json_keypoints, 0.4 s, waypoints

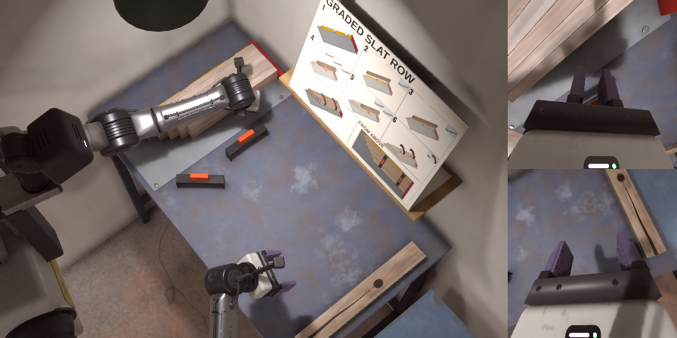R 531 -156 146, 79 -4 -62, -5 -100 1, 72. L 669 327 82, 18 24 -95, 82 -57 1, 23. Camera 294 -597 1800, 16 39 -91, 89 -45 -3
{"right": {"points": [436.8, -151.2, 220.4, 533.3, -109.9, 146.0, 528.9, -202.2, 146.5]}, "left": {"points": [647.3, 298.4, 196.7, 686.5, 315.1, 82.5, 650.7, 339.7, 82.0]}}

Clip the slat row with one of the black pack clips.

{"right": {"points": [436.2, -151.1, 220.2, 532.6, -110.0, 145.7, 528.1, -202.3, 146.2]}, "left": {"points": [582.1, 256.5, 188.3, 654.2, 270.9, 91.0, 630.2, 307.0, 88.3]}}
